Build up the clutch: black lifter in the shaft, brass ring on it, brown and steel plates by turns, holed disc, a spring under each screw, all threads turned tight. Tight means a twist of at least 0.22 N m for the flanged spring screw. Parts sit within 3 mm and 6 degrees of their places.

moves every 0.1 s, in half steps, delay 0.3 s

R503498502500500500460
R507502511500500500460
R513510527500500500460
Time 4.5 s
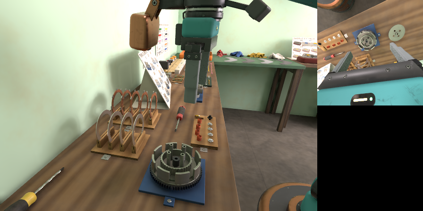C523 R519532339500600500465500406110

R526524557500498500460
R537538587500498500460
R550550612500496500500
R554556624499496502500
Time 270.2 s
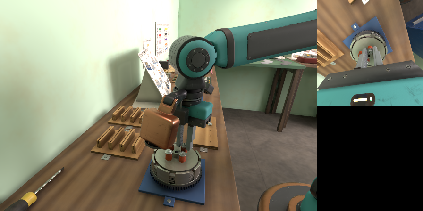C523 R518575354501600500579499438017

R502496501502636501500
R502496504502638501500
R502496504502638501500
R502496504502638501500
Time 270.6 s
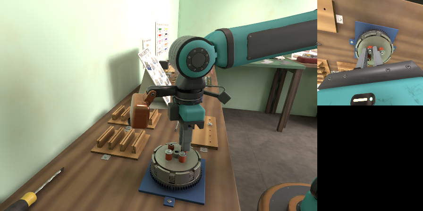C523 R518576354501600500507500400017

R502496504502636501500
R502496504503636499500
R502496504503636499500
R502496504501636498500
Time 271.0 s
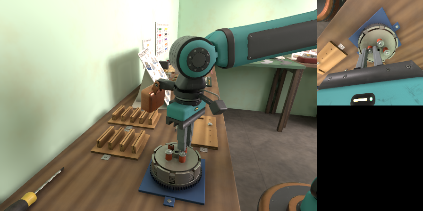C523 R518576353500600499431499428017

R502496504501636498500
R502496504500638500500
R502496504501638498500
R503496502501638498500
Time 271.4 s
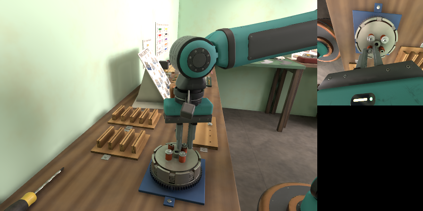C523 R518576353500600500400500502017

R503496502501628498500
R503496502500590500500
R503496502500546500500
hold
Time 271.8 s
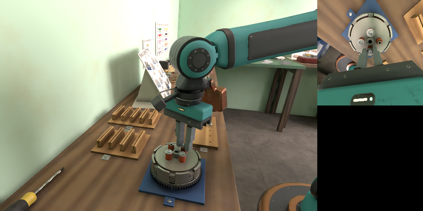C523 R518576354500600500435500576017

hold
hold
R502496504500452500510
R503496502500406500505
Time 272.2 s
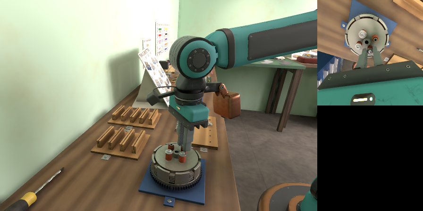C523 R518576354500600500461500592017

R503496502500370500500
R503498499500364500500
R502498501500362500500
R502498501500364500500
